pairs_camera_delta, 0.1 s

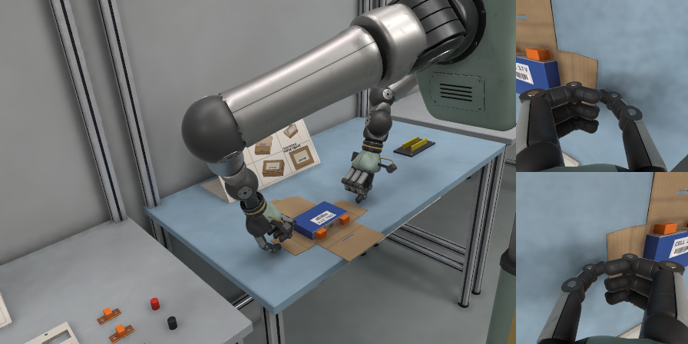R 310 78 1249, -20 96 18, -74 -3 -68, 0, tips 0 0 145, 23 11 108, 0 11 108, -23 11 109. L 50 192 1065, 37 71 60, -67 65 -35, 0, tips 0 0 145, 23 -11 108, 0 -12 109, -23 -11 108. Base. Camera 649, -9 -90 -42

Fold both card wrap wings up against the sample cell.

R: position x=-4 y=+5 z=-2 rotation rx=+0.1 ry=+0.0 rz=+0.1 thumb thumb_x=+0 thumb_y=+0 thumb_z=+0 index index_x=+0 index_y=+0 index_z=+0 middle middle_x=+0 middle_y=+0 middle_z=+0 ring ring_x=+0 ring_y=+0 ring_z=+0 | L: position x=+4 y=+2 z=+5 rotation rx=+0.0 ry=-0.1 rz=+0.1 thumb thumb_x=+0 thumb_y=+0 thumb_z=+0 index index_x=+0 index_y=+0 index_z=+0 middle middle_x=+0 middle_y=-1 middle_z=+0 ring ring_x=+0 ring_y=+0 ring_z=+0 | base forward=+0 left=+0 turn_left=+0.0
